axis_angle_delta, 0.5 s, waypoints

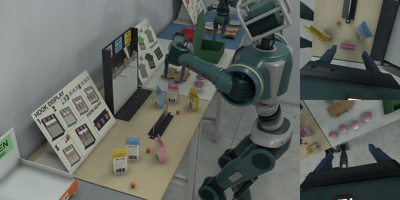R 361 -313 304, 6 0 -100, 0 -100 0, 110. L 475 -8 142, -4 33 -94, 99 13 0, 79. Base. Camera -327 1545 1056, 45 -73 -52, -85 -52 1

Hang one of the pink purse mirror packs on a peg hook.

left position: -0.6 0.9 -6.2; rotation: -0.24 -0.11 0.96 2.4
base: 0.0 0.0 0.0
